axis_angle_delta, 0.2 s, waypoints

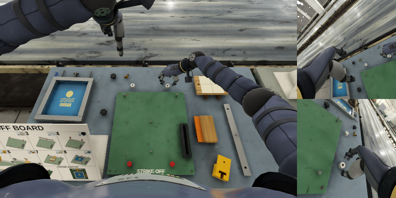R 607 -91 39, 0 0 -100, 23 97 0, 40, tips 15 19 124, 24 74 125, 6 74 125, -10 40 66, -22 39 59. L 531 113 368, 0 0 -100, -99 -16 0, 77, tips 15 0 124, 24 -90 125, 6 -94 125, -10 -40 66, -22 -39 60. Base. Head 2 60. Camera 116 2 704, 50 2 -87, 3 -100 0

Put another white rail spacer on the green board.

right position: 0.0 0.0 -1.9; rotation: -0.01 -0.88 -0.47 0.1; gripper: 3.9; thumb: 0.0 0.2 0.0; index: 0.0 -0.2 0.0; middle: 0.0 -0.2 0.0; ring: 0.0 0.0 -0.1; little: 0.0 0.0 0.0
left position: 0.5 0.0 -5.5; rotation: 0.03 -0.03 1.00 7.8; gripper: 5.5; thumb: 0.0 -1.3 0.0; index: 0.0 1.2 0.0; middle: 0.0 1.2 0.0; ring: 0.0 0.0 0.0; little: 0.0 0.0 0.0
base: 0.0 0.0 0.0
head: -0.2 -0.1
